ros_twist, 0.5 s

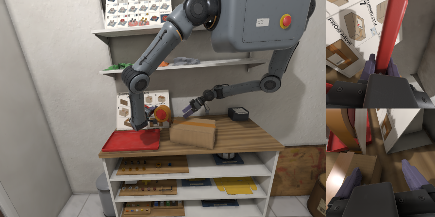R 379 166 121, 22 76 -61, 96 -29 -2, 94. L 419 394 167, 81 -59 -1, -25 -36 90, 26. Base. Camera -607 518 545, 92 -18 -34, -22 -97 -7

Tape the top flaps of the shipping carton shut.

right_twist: {linear: {x: 0.000, y: 0.000, z: 0.000}, angular: {x: 0.00, y: 0.00, z: 0.00}}
right_gripper: {position: 0.094}
left_twist: {linear: {x: -0.078, y: -0.108, z: 0.116}, angular: {x: 0.80, y: -0.56, z: 0.00}}
left_gripper: {position: 0.000}
cmd_vel: {linear: {x: 0.000, y: 0.000}, angular: {z: 0.000}}
